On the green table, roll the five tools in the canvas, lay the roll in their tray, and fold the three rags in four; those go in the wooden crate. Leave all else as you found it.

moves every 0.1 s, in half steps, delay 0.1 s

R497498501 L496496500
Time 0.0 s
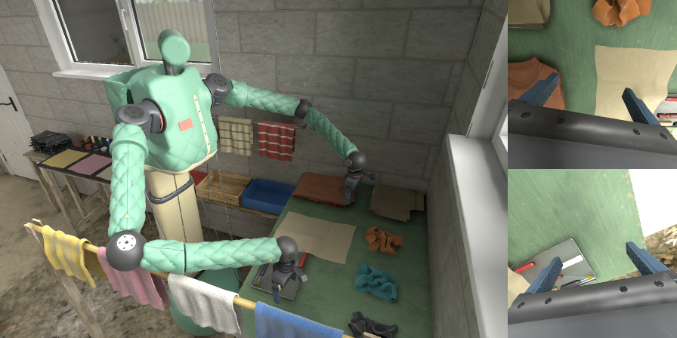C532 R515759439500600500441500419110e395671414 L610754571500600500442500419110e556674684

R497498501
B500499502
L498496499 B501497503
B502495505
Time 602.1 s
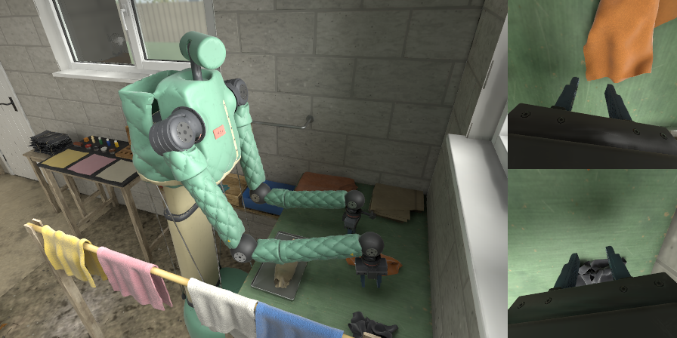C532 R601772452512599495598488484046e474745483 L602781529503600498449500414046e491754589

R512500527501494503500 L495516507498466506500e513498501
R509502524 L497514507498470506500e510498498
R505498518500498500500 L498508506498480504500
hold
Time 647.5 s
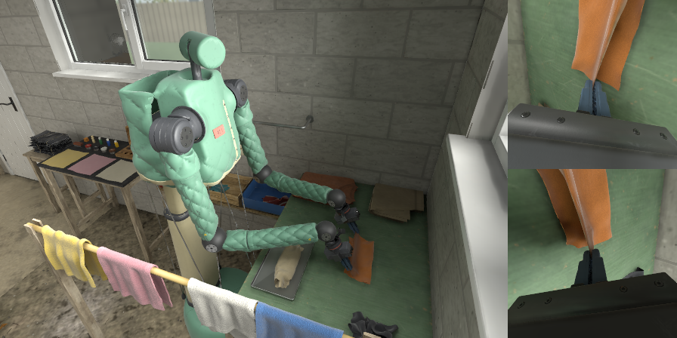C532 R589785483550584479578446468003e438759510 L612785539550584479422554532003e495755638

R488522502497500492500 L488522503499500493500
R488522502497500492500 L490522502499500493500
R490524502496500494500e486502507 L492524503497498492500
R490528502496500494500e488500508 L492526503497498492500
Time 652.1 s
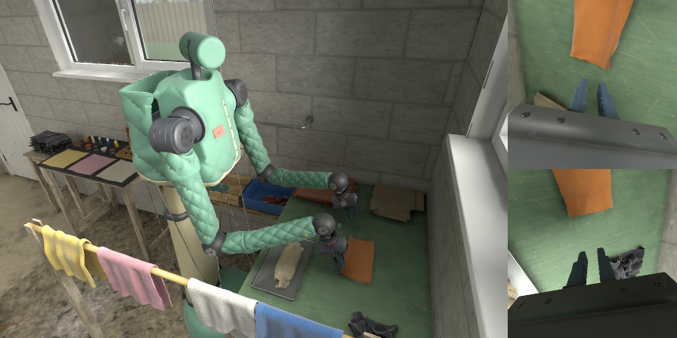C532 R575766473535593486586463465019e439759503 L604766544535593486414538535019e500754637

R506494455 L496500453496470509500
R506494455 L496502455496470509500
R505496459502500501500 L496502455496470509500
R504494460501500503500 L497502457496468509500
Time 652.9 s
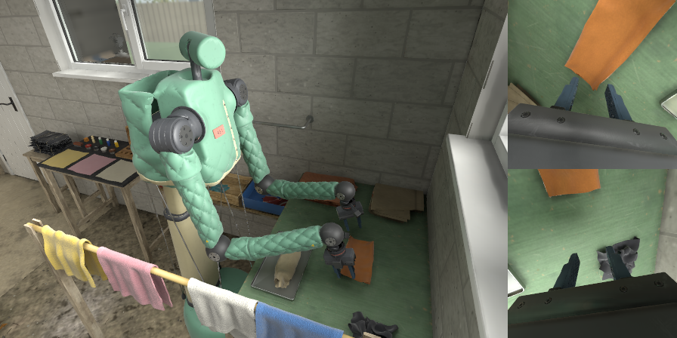C532 R578765456532594487587466465047e445757494 L604768527527596493404526496047e497755609

R503496462e525492478 L495506456496470509500
R503496462501500503500e526492481 L494506458496470509500
R502496466 L491506459496470509500
R502494464501500503500 L492506457496470509500
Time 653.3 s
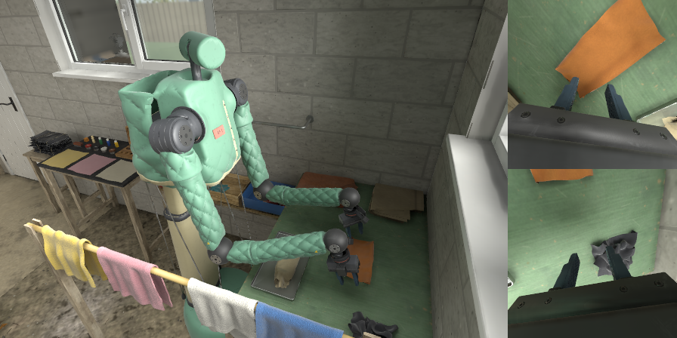C532 R579765447529595488588468464047e449755488 L603770517520598496406518471047e495754591

R502496466 L492506457499470508500e514484452
R502498466501500503500 L494508458499470506500e528484471
R501500468 L495510461500470504500e536486483
R503496468499500502500 L495512461500470504500e534486482
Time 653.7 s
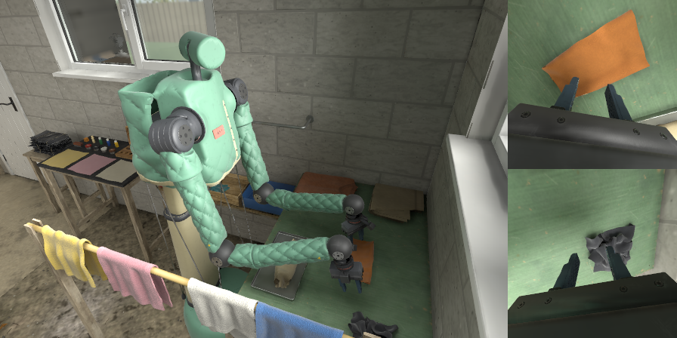C532 R579765439528595489588470464047e451754484 L601772508516599499414513451047e498751584

R501498468499502502500 L493514460500468504500e535484480
R501498468501502503500 L491516461500468504500e532484477
R498500469501500503500 L491516461500470504500e521482466
R499498467501500503500 L491518459499470506500e520482463
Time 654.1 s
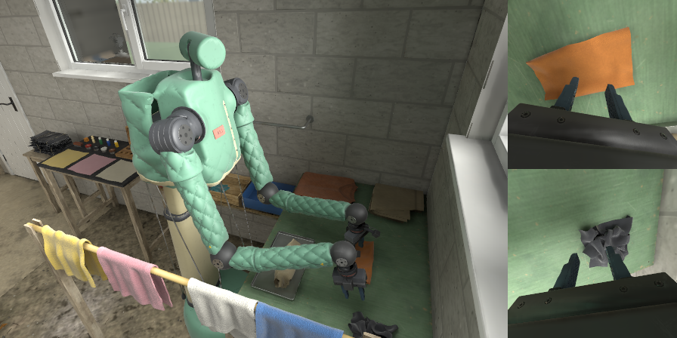C532 R580766433527596489589471463047e453753481 L600775500513599502425511435047e502749582

R498500469501500503500 L492518457499470506500e527480468
R500500470501500503500 L493518460500470504500e534480476
R501500472 L491520461500468504500e532480477
R499502471499500502500 L491522461498468504500e533478475
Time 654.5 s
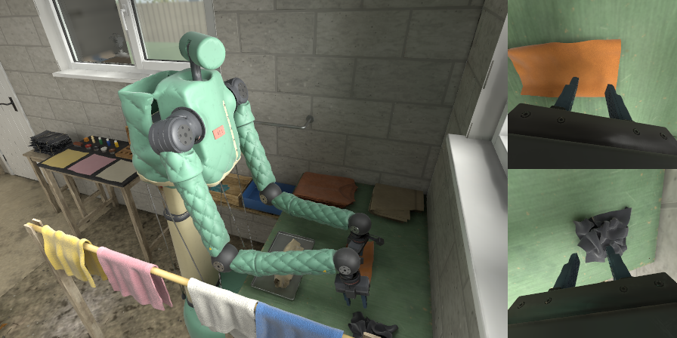C532 R580766426525596490589474463047e454751476 L599780491508600505440509420047e505746576

R497502471501500503500 L490522458498470504500e533476475
R497500472501500503500 L489520460500472504500e533476475
R498500484 L492512477498482504500e524482480
Le514490487
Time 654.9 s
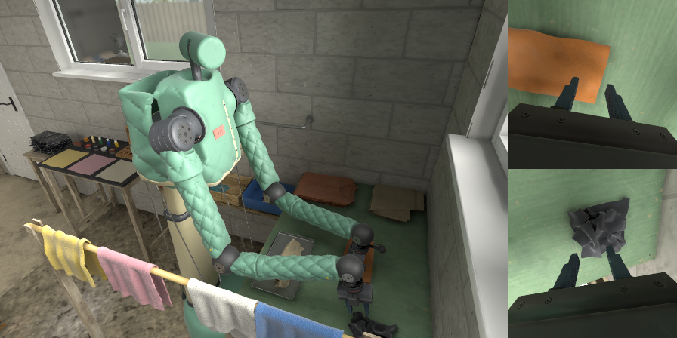C532 R580768419523597491590476463047e456750472 L597786481503600507461508408047e511743572

hold
L498494504500500500500
hold
hold
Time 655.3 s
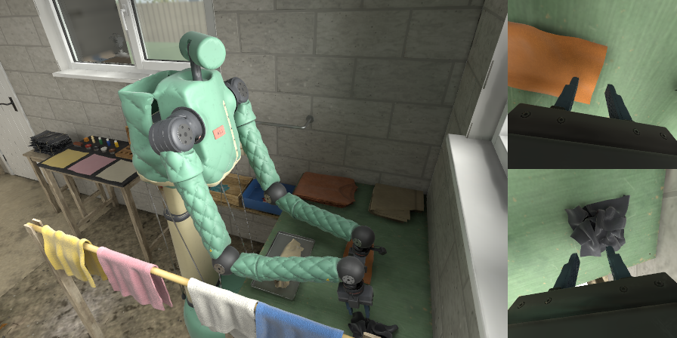C532 R580768419523597491590476463047e456750472 L597786481503600506462507408047e511743572

L499498502
R498494504 L500498504
R499494506 L501496507
R499494506
hold
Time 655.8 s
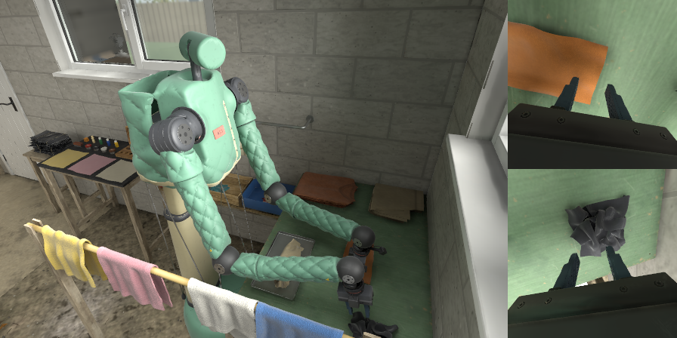C532 R580767419523597491590476463047e456750472 L597786481503600507462507408047e511743572

hold
hold
L496514505
L492530508
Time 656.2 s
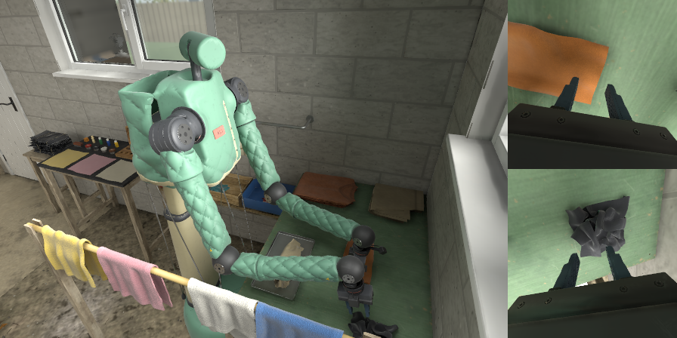C532 R580767419523597491590476463047e456750472 L597787481503600506462507408047e511743572

L492536509
L495528507
L498524506
L498522504
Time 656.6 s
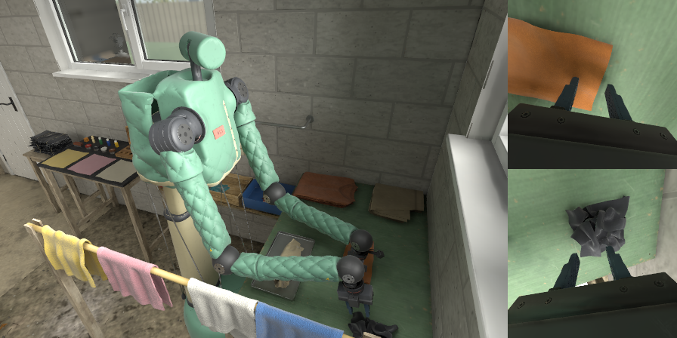C532 R580767419523597491590476463047e456750472 L596793482502600507462507408047e509744573

L498516504
L498514504
L499510502
L499506502
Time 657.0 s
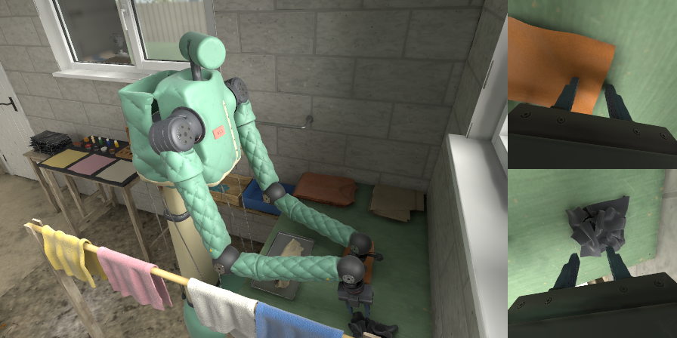C532 R580767419523597491590476463047e456750472 L596797483502600507462507408047e509744574

L499500502
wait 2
L499500502500500500497
L499500502500500500497
L499498502500500500497
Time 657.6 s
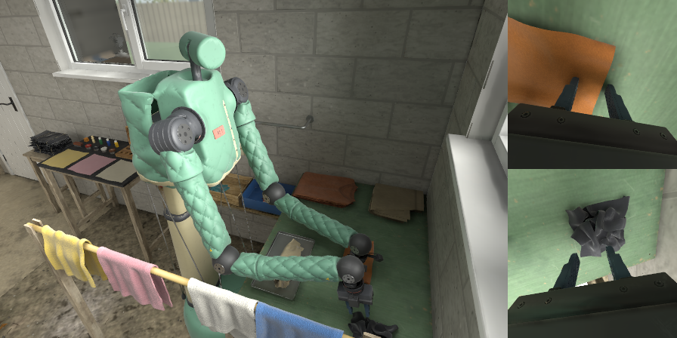C532 R580767419523597491590476463047e456750472 L596798483502600506462507408044e509744573

L498498504500500500497
hold
L498498504500500500497
hold
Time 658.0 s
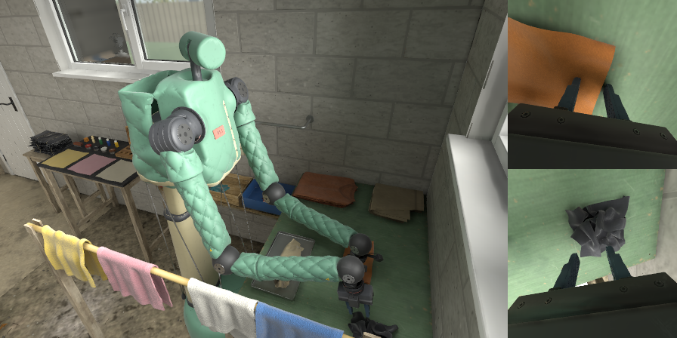C532 R580767419523597491590476463047e456750472 L596798483502600506462506408038e509744574

L499498502501500498497
hold
L499498502500500500497
hold
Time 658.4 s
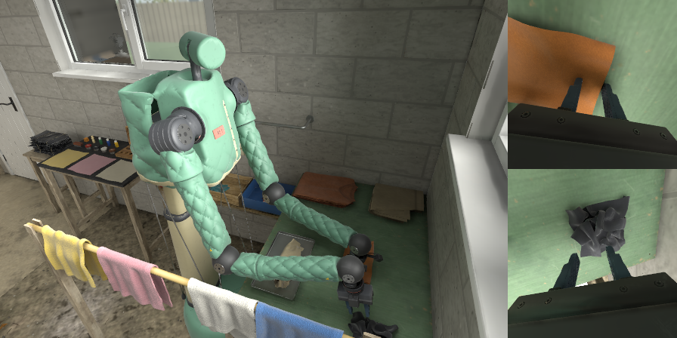C532 R580767419523597491590476463047e456750472 L596798483503600506462507408032e509744574

L499498502500500500497
hold
L498498504500500500497
hold
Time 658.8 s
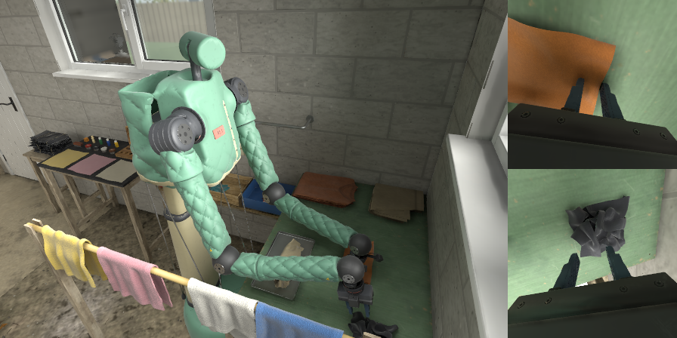C532 R580767419523597491590476463047e456750472 L596798483502600506462507408026e509744574

L499498502500500500497
hold
L499498502500500500497
hold
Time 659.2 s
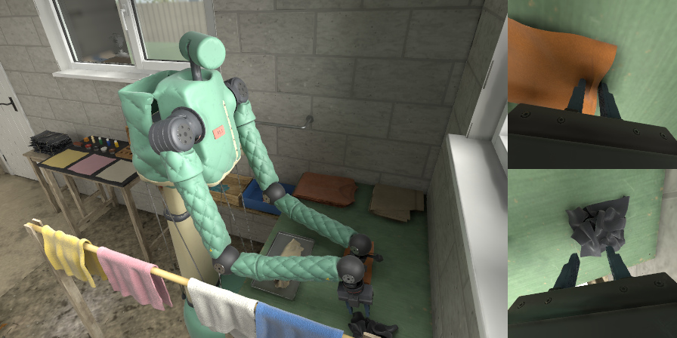C532 R580767419523597491590476463047e456750472 L596798483502600506462507408021e509744573

L499498502500500500497
hold
L498498504498500499497
hold
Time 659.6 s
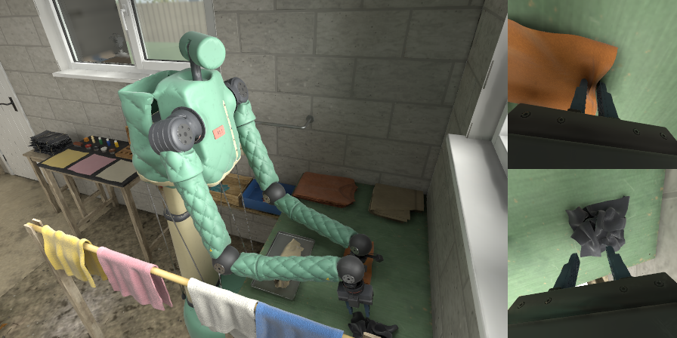C532 R580767419523597491590476463047e456750472 L596798482503600506462507408015e509744573

L498498504500500500497
hold
L499498502500500500497
hold
